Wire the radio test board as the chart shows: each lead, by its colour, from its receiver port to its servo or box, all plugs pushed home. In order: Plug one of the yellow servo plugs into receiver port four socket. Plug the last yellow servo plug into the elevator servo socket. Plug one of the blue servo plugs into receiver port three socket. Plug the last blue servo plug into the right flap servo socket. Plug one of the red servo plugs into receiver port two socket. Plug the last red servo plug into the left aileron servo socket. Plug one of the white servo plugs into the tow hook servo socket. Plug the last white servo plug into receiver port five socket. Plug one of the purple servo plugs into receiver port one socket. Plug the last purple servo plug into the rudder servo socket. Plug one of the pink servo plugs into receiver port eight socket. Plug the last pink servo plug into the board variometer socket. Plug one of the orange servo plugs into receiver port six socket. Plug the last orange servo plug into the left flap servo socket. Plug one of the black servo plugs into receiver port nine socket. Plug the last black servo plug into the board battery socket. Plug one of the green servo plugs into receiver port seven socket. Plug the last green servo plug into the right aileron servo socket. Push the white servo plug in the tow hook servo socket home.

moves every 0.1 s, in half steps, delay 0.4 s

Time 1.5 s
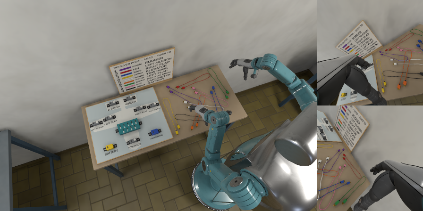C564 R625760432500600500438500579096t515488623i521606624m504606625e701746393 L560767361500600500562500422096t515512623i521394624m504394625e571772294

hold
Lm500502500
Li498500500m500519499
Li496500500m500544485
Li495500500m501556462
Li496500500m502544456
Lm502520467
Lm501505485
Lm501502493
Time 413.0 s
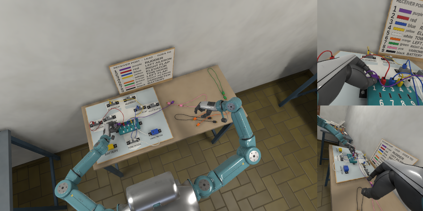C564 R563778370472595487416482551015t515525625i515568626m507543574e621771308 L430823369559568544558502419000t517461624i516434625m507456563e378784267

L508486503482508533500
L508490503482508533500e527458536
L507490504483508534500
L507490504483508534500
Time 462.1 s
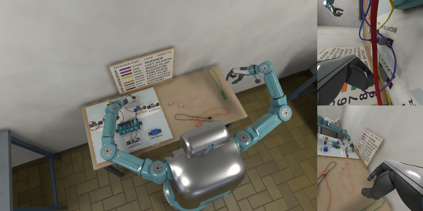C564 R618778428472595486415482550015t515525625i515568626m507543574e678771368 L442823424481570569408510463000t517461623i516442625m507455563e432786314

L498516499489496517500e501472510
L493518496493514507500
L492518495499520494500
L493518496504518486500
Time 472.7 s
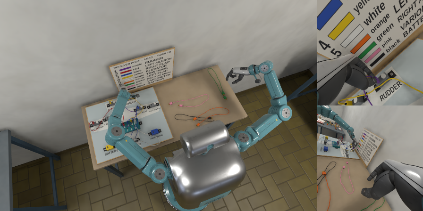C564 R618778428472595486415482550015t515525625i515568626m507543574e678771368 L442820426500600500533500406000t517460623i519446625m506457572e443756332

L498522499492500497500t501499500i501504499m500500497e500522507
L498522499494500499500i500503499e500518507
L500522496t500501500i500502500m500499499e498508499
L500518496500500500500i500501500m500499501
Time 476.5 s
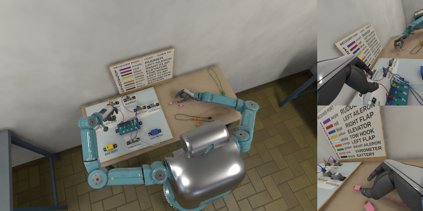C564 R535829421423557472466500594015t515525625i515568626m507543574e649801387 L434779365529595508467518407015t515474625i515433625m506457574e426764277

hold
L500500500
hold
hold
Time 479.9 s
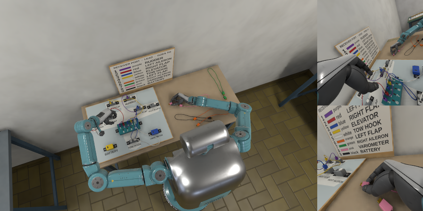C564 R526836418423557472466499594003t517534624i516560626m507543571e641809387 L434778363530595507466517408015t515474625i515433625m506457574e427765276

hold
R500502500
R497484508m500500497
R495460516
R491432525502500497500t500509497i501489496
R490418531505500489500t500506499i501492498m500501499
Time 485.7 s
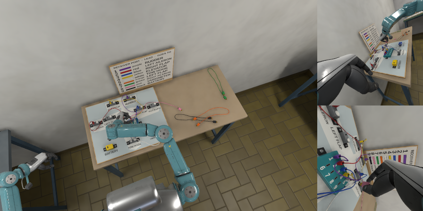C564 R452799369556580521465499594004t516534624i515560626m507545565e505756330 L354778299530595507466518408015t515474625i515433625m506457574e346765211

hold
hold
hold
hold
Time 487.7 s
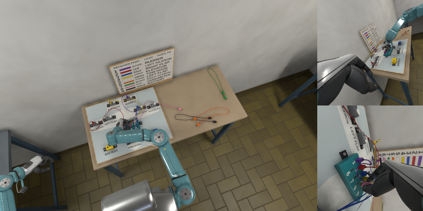C564 R450820368556580521466499594004t517534625i515560626m507545565e504768330 L352778297530595507466517408015t515474625i515433625m506457574e345765210

R500510500
R499506502494502499500
R499504502490504496500
R500504500504506500500
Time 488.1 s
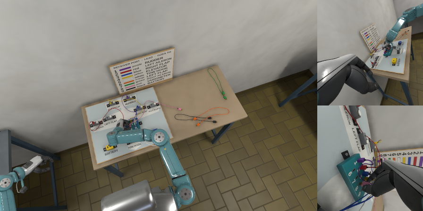C564 R450822368555581521464500593004t517534625i515560626m507545565e505768330 L352778297530595507466517408015t515474625i515433625m506457574e345765210

R501504498519506507500
R501504498516504505500t500509498i502491498
R502506501504504500500t500510497i502490497m500500499
R502506501494502499500t501511497i502488496
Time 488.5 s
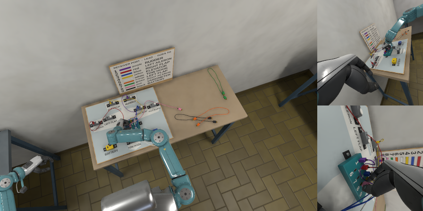C564 R450823368556581519467501594004t517534624i515560626m507545565e503769330 L352778297530595507466517408015t515474625i515433625m506457574e345765210

R500506500488498497500t502512496i502487495
R502504501490498496500t501514496i502485495m500500499
hold
hold
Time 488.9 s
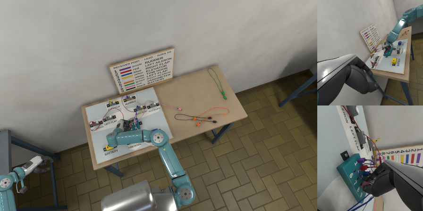C564 R450823368555581521469496595003t516534624i516560626m507545564e503770330 L352778297530595507466517408015t515474625i515433625m506457574e345765210

R501504498
Ri503484495
hold
Rt501516494i503482493
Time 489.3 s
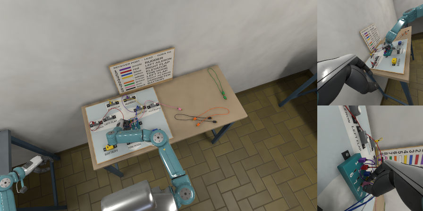C564 R450823368556581518469500595003t516534624i516560626m507545563e503770330 L352778297530595507466517408015t515474625i515433625m506457574e345765210

R503506499497504501500t501519493i503479492
R504508498498510503500
R504508498506516506500
R501510498516514508500
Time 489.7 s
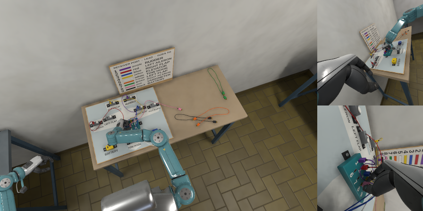C564 R450823368556581518469500595003t516535624i516560626m507545563e503770330 L352778297530595507466517408015t515474625i515433625m506457574e345765210

R502510497516504505500
R502512497509490501500
R504512498495484497500e517492506
R504512498484482495500
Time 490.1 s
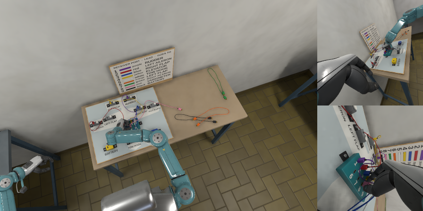C564 R450824368554582518477494597002t514535624i515560626m507545563e502771329 L352778297530595507466517408015t515474625i515433625m506457574e345765210

R506512499484492495500
R507512500492504497500
R504512500504516500500
R504512498514520504500
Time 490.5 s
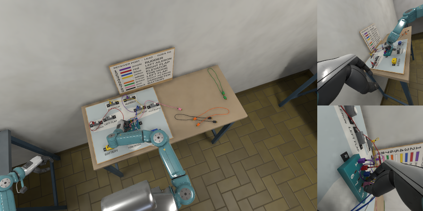C564 R450824367552582522468494595002t513536624i515560626m507545563e504769330 L352778297530595507466517408015t515474625i515433625m506457574e345765210

R504512498508510503500
R504512498496498500500
R503508499490488496500
R503506499490482496500
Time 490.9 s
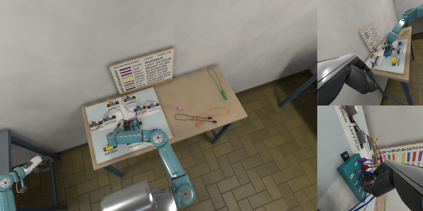C564 R450824367554582520476492597002t513536624i515560626m507545563e502770329 L352778297530595507466517408015t515474625i515433625m506457574e345765210

R504504500492484497500
R504502500497488498500
R503504499498494499500
hold
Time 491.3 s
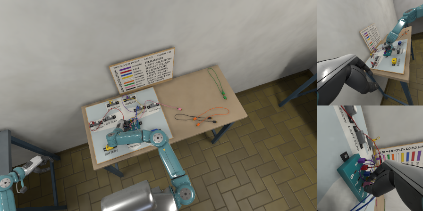C564 R450824368553582521470495595002t513536624i515560626m507545563e504770330 L352778297530595507466517408015t515474625i515433625m506457574e345765210

hold
R501506498504506500500t503519493i504478491
R502506497511514502500
R502508497514518504500i504477491
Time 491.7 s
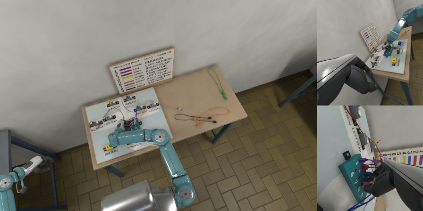C564 R450824368552582523465497593002t514535624i515560626m507545563e505769330 L352778297530595507466517408015t515474625i515433625m506457574e345765210

R502508497512518503500
R501510498498518499500
R500512500486518496500
R501514498484504495500
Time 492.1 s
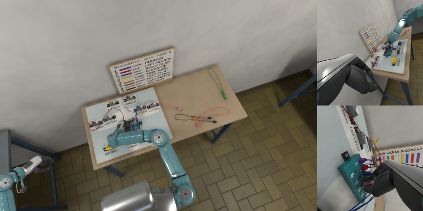C564 R450824367553581524472490596002t513536624i515560626m507545563e503770330 L352778297530595507466517408015t515474625i515433625m506457574e345765210

R501514494489490495500
R504514493498484499500
R506514494508486503500
R506514494512488503500
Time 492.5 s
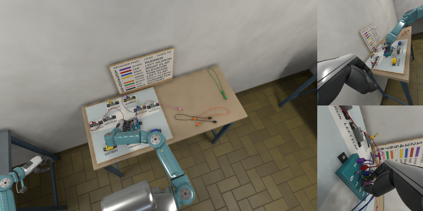C564 R450824367556581516481494598002t513536624i515560626m507545563e499772328 L352778297530595507466517408015t515474625i515433625m506457574e345765210

R508514495512490503500
R507516497510498504500
R507516500505506503500
R506514501496512500500
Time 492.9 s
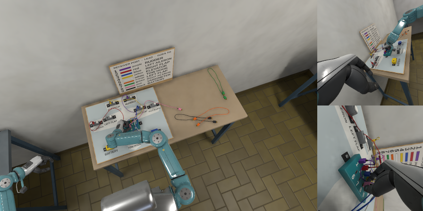C564 R449824367553581526471489595002t513536624i515560626m507545563e503771329 L352778297530595507466517408015t515474625i515433625m506457574e345765210

R505514503488514497500
R503514502483516497500
R504514500483514497500
R504514498494504499500
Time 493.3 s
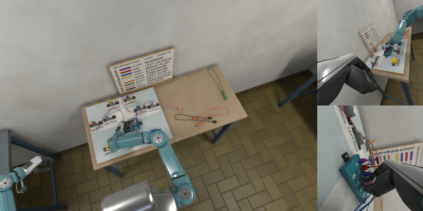C564 R450824367552581528474484595002t513536624i515560626m507545563e502772329 L352778297530595507466517408015t515474625i515433625m506457574e345765210

R505514496503494499500
R505510496503486499500
R506506499497480498500
R506504499492482497500
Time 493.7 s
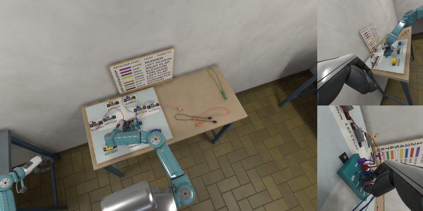C564 R450825367555582518481491598002t512536624i515560626m507545563e499773328 L352778297530595507466517408015t515474625i515433625m506457574e345765210

R504502500494486499500
R503504499497492498500
hold
hold
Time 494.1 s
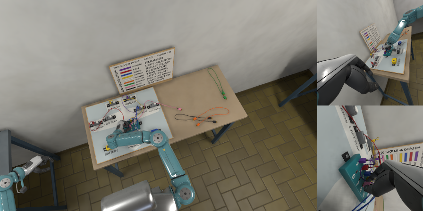C564 R450824367553581524470491595002t514536624i515560626m507545563e504772330 L352778297530595507466517408015t515474625i515433625m506457574e345765210

R503502502493500512500t503517494i504480492
R505500503487500525500t502507497i502490496m499501503
R507500504484498530500t501496500i499502499m499497506
R506500501484498530500t500492500i498506499m499500508
